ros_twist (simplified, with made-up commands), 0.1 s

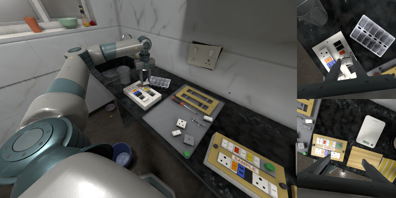R 440 -382 1090, 0 0 -100, 0 -100 0, 128. L 628 404 952, 0 -1 -100, 83 -56 0, 45. Base. Camera 123 45 1388, 59 39 -71, 55 -84 0

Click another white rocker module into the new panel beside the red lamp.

right_twist: {linear: {x: 0.000, y: 0.000, z: 0.000}, angular: {x: 0.00, y: 0.00, z: 0.00}}
right_gripper: {position: 0.128}
left_twist: {linear: {x: 0.015, y: 0.123, z: -0.055}, angular: {x: -0.02, y: 0.02, z: 0.83}}
left_gripper: {position: 0.035}
cmd_vel: {linear: {x: 0.000, y: 0.000}, angular: {z: 0.00}}
